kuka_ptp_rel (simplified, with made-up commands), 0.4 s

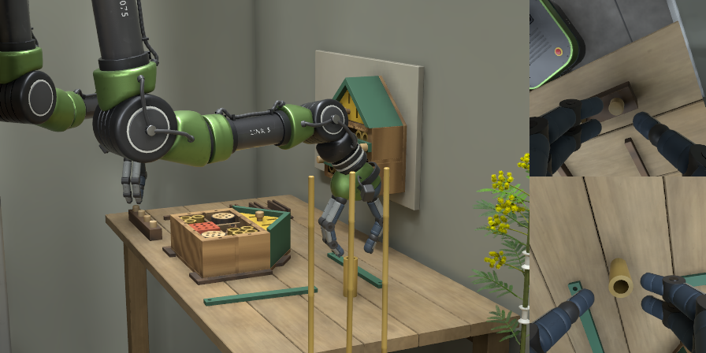R joints 0 0 92 -13 -56 -159, 522 -241 94, -3 1 -100, -95 31 3, 42, tips 0 -30 146, 12 29 147, -12 29 146. L joints 31 -5 92 -13 -55 -157, 415 437 63, -6 -7 -100, 65 76 -9, 27, tips 0 23 145, 12 -22 147, -12 -22 147. Torso joints 828. Base. Camera -424 -1413 555, 53 82 -22, 84 -55 -1

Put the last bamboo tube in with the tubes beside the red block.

R: PTP_REL {A1 -0.07, A2 0.14, A3 -3.28, A4 -0.57, A5 3.03, A6 0.97}
R: GRIP(32.0)
R: SET_thumb({thumb_x 0.0, thumb_y 6.1, thumb_z 0.1})
R: SET_index({index_x 0.0, index_y -5.1, index_z 0.1})
R: SET_middle({middle_x 0.0, middle_y -4.1, middle_z 0.1})
L: GRIP(27.4)
